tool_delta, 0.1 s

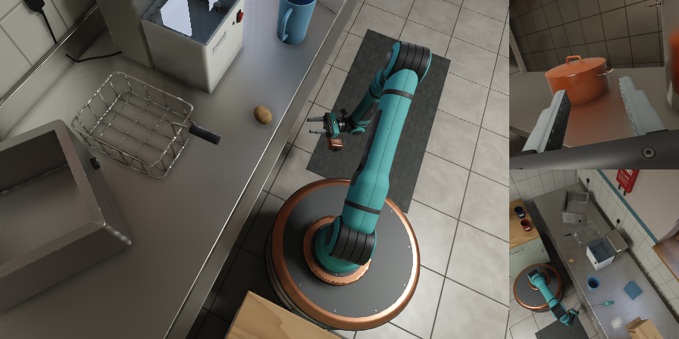R 339 1337 811, -99 -10 -12, -12 -1 99, 50. Camera 1744, 5 92 40, 100 -6 0

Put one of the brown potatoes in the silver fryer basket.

R454477519497504481500
